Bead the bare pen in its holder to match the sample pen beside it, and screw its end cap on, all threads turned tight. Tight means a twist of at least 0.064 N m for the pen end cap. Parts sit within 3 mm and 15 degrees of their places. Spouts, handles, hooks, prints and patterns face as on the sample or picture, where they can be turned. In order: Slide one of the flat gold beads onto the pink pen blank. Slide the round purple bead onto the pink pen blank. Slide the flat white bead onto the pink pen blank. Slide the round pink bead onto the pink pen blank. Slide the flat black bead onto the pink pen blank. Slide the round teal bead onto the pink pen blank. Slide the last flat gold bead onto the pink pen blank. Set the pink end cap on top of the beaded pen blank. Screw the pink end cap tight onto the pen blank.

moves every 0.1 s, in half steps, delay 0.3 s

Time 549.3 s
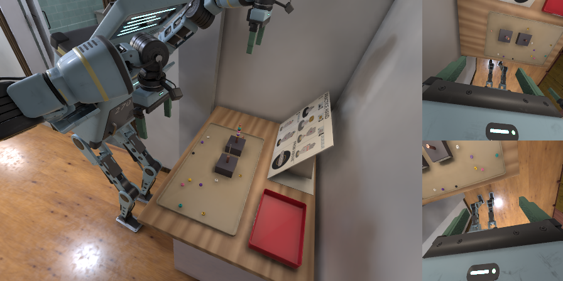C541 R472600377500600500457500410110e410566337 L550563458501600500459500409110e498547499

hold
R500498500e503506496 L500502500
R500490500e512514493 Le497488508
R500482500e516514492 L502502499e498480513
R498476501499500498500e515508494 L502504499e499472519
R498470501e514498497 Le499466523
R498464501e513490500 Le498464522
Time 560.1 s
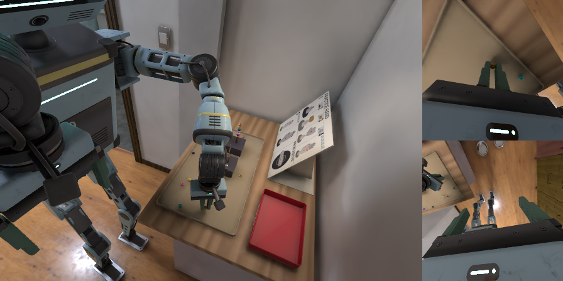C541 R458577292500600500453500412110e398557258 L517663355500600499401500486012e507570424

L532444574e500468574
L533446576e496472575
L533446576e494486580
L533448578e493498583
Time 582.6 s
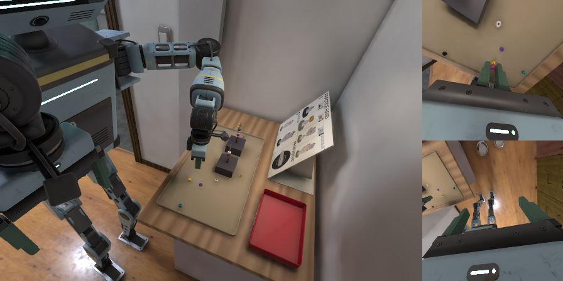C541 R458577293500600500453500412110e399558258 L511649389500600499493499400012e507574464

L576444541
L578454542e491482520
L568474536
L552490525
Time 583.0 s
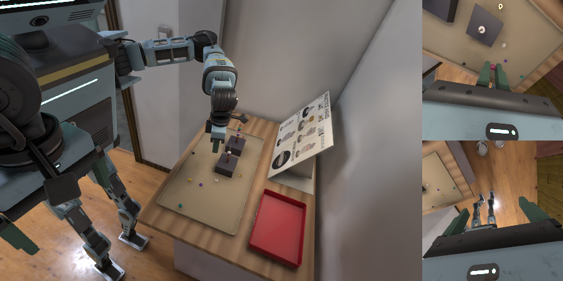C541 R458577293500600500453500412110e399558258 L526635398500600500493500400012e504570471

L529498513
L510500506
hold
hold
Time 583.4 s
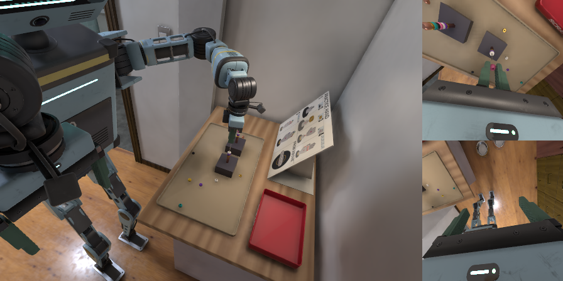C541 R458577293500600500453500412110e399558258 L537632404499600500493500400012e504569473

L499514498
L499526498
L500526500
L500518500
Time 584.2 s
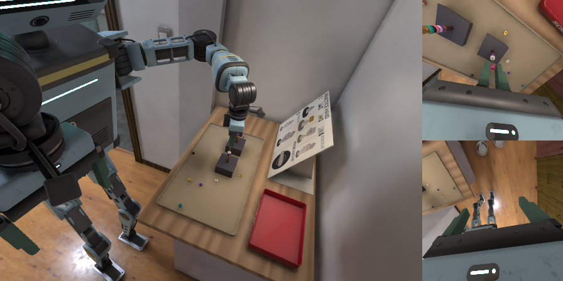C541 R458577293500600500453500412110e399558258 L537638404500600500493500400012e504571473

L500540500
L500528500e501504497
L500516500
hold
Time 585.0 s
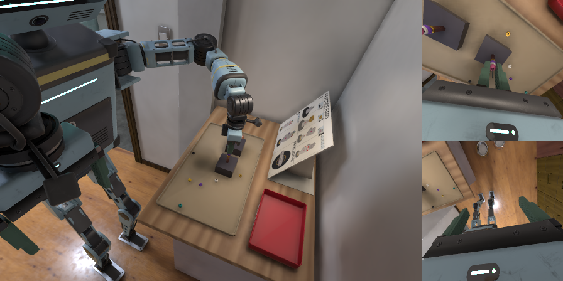C541 R458577293500600500453500412110e398557258 L537647404500600500493500400012e505574472

hold
hold
hold
L489492502500502500500
L469478507500506500500
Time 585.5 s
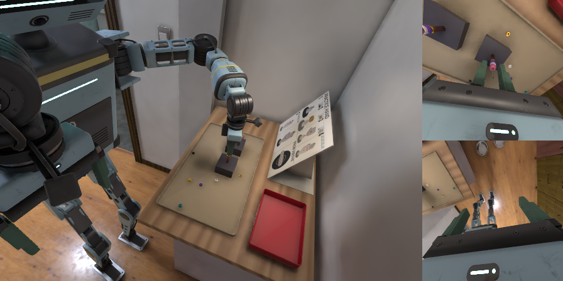C541 R458577293500600500453500412110e399558258 L537647404500600500493500400025e505574472

L443486518499512498500
L422516533500518500500
L413544542500520500500
L418560546500520500500e474520550
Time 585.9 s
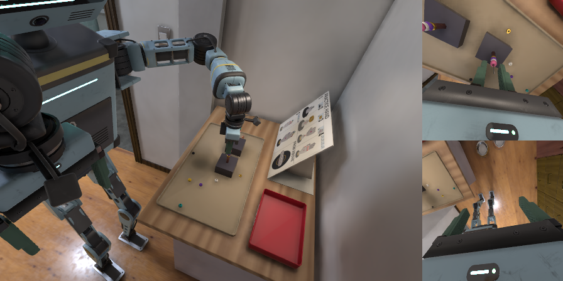C541 R458577292500600500453500412110e398557258 L533645405500600500490500400025e503573476

L425568547500522500500e475522545
L430570546499522503500e474528543
L436568545499518503500e476530538
L450550534500512500500e481518527
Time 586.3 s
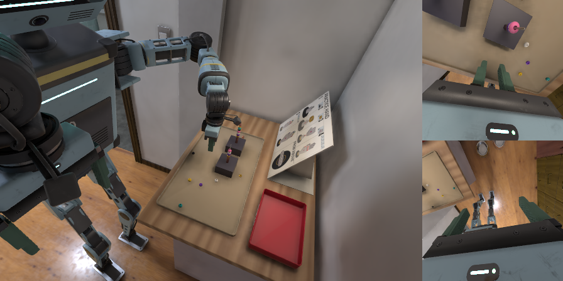C541 R458577293500600500453500412110e398557258 L515655414501600500475500403025e498578487

L467534522500508500500e489512513
L486514508
hold
hold
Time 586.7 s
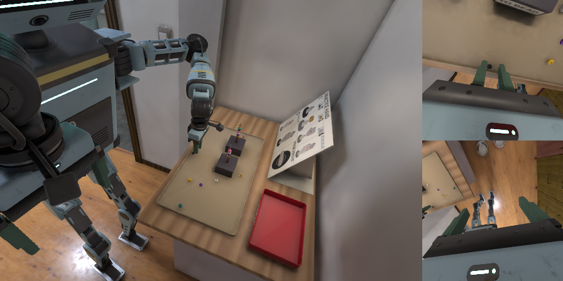C541 R458577293500600500453500412110e398557258 L503667422500600500464500407025e493582493

hold
hold
L501510502
L501518502
L500520500
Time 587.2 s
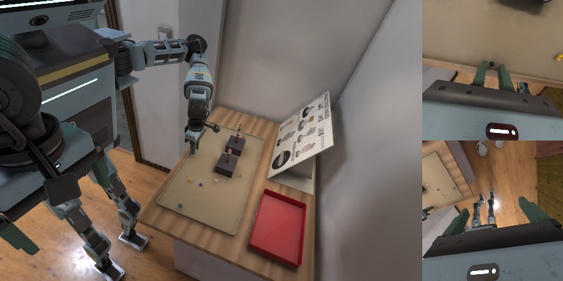C541 R458577293500600500453500412110e398557258 L502668423500600500463500407025e493582493

L500518500
L500514500
L500510500
hold
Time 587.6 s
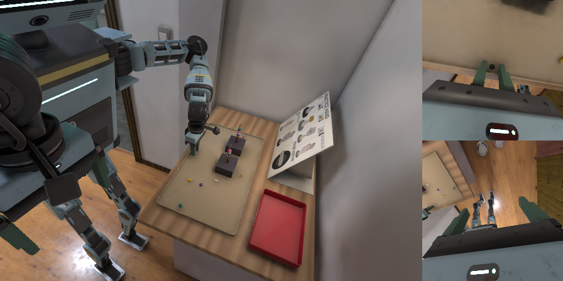C541 R458577293500600500453500412110e398557258 L502672423500600500463500407025e494584492

L500502500
L500500500500500500484
hold
hold
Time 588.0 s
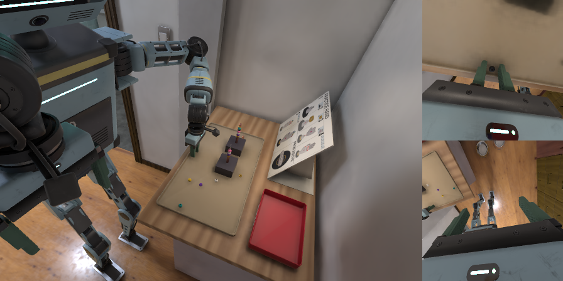C541 R458577293500600500453500412110e398557258 L502674423500600500463500407025e494584492

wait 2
L500500500500500500497
L500500500500500500497
L500500500500500500497
hold
L502496499
L509474495
L517448490
L534426482
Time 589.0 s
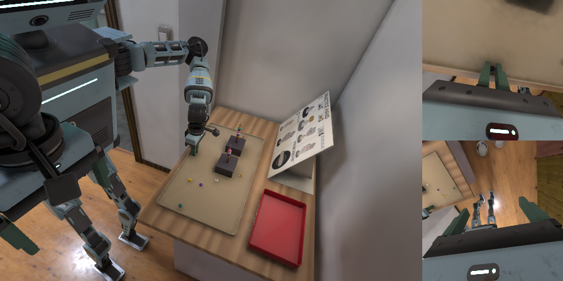C541 R458577293500600500453500412110e398557258 L502674423500600500463500407012e494584492

L547414474e510464485
L558412468
L563414465
L563418465
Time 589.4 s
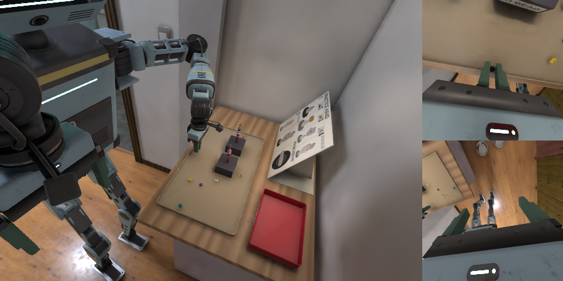C541 R458577293500600500453500412110e398557258 L508661420500600500463500407012e495579491

L565420464502500499500
L572428460e524466451
L578440458e525470444
L571466463e522484447
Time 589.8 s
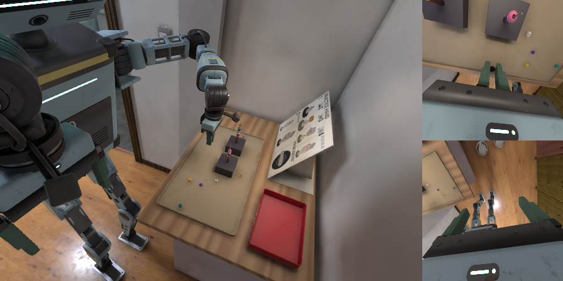C541 R458577293500600500453500412110e398557258 L521643413500600500463499407012e499572484

L557486471e517492455
L533500485
hold
hold
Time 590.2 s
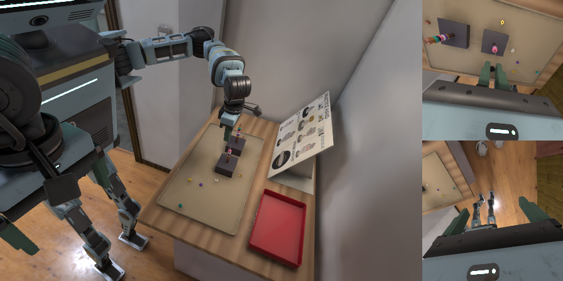C541 R458577292500600500453500412110e399558258 L536632404500600500463500407012e504568473

hold
hold
hold
L500516500
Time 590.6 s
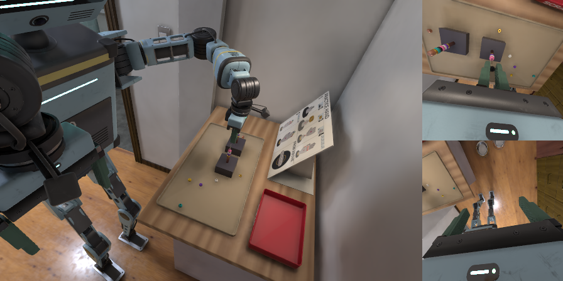C541 R458577293500600500453500412110e399557258 L538632403500600500463500407012e504568472

L500528500
L500528500
L500520500
L498524501
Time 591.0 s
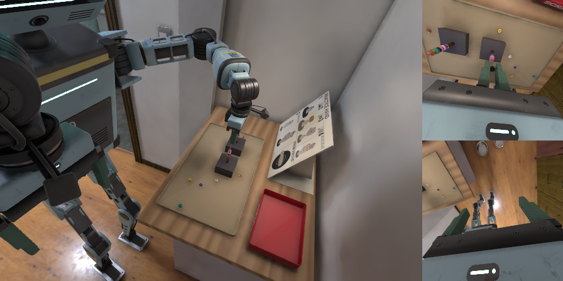C541 R458577293500600500453500412110e399558258 L538635403500600500463500407012e504569472

L500530500
L502532499
L500530500
L500518500
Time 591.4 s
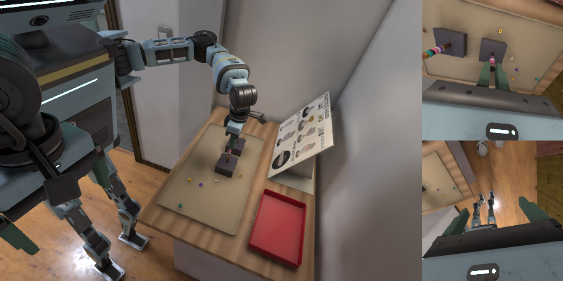C541 R458577293500600500453500412110e398557258 L538640403500600500463500407012e505572471

L500506500
hold
hold
L500500500500500500514
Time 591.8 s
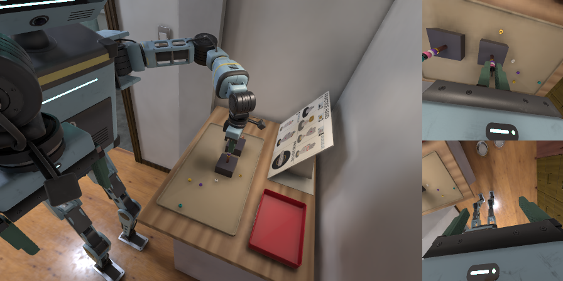C541 R458577293500600500453500412110e399557258 L539644403500600500463500407012e505574471

hold
hold
hold
L497486499500496500500
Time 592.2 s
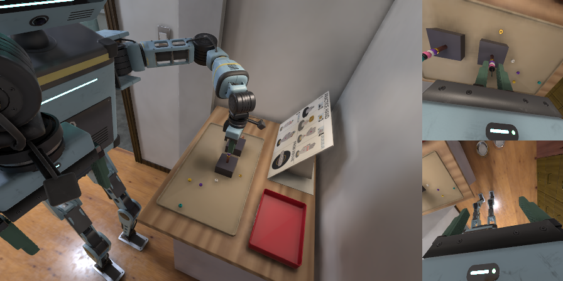C541 R458577293500600500453500412110e399557258 L539644403500600500463500407026e505574471

L495460499500488500500
L483438494500478500500e494470506
L466432485500470500500e493464504
L451448476500464500500e496472498
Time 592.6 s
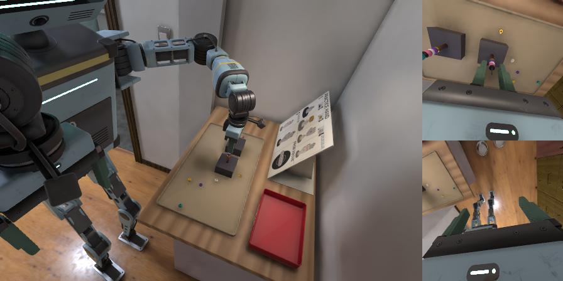C541 R458577293500600500453500412110e399558258 L538641403500600500467500406026e505572472

L436474463501460502500e502482487
L433500454501460502500e508490474
L439522448500460500500e512498465
L442536446498462501500e514504457
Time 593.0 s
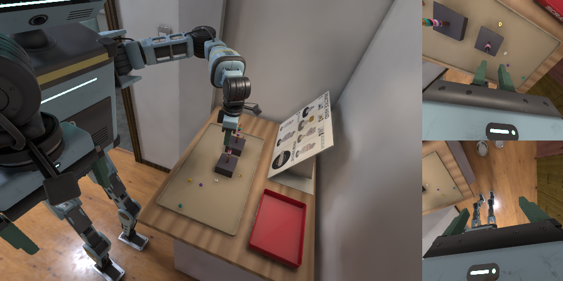C541 R458577293500600500453500412110e398557258 L528630398500600500492500400026e504566471

L447544446499462503500
L452548447499460503500
L454550446500460500500
L457552447500460500500
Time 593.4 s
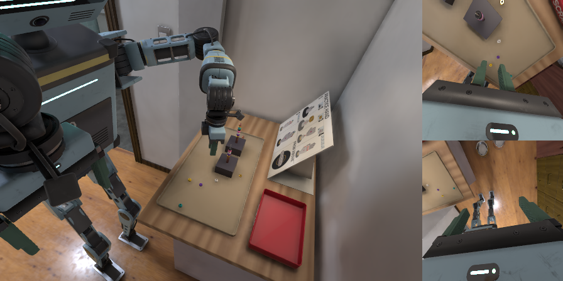C541 R458577293500600500453500412110e399558258 L516637387500600500520500402026e507567462

L458554446500460500500
L461556446498460501500e506522436
L463556445498462501500
L464558447500462500500
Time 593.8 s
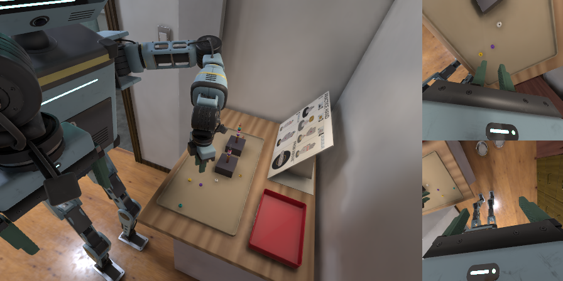C541 R458577293500600500453500412110e399558258 L506648375500600501548500413026e509571449

L465560444500462500500
L467558448500466500500
L472550454500474500500
L482534469498482501500
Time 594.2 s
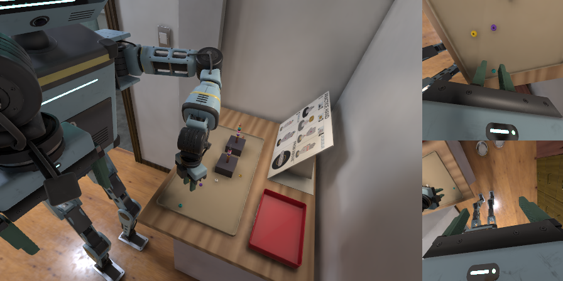C541 R458577293500600500453500412110e399558258 L498661363500600501571500430026e509578434

L492516486
hold
hold
hold
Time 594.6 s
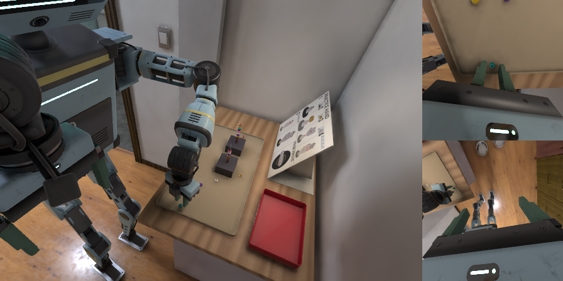C541 R458577292500600500453500412110e399558258 L494668356500600500580500440026e508584426

L500512500
L499524503
L499524503e496508493
L500516500
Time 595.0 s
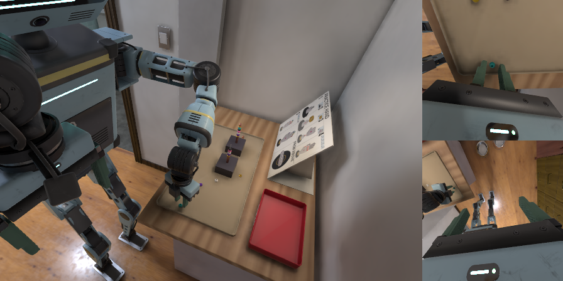C541 R458577293500600500453500412110e399558258 L494669356500600500580500440026e508584426

L500508500
L498506501
hold
L502498499500500500484
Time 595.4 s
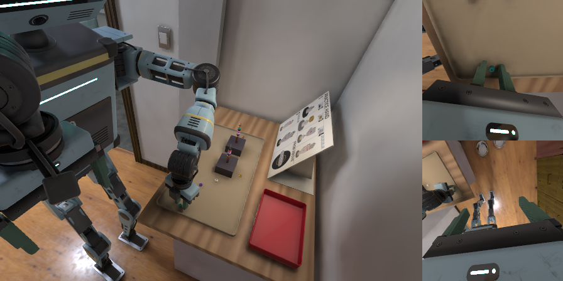C541 R458577293500600500453500412110e398557258 L494673357500600500580500440026e507586425

hold
hold
hold
hold
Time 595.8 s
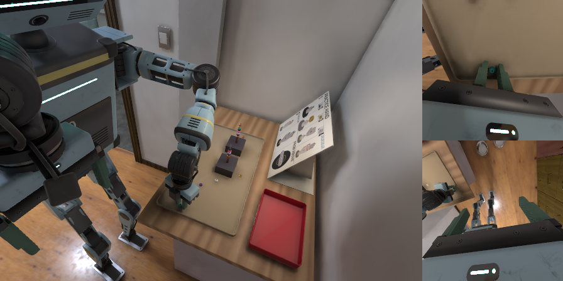C541 R458577293500600500453500412110e398557258 L494673357500600500580500440013e507586425

L500500500499500498497
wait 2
L500500500
L501496502
L507476508
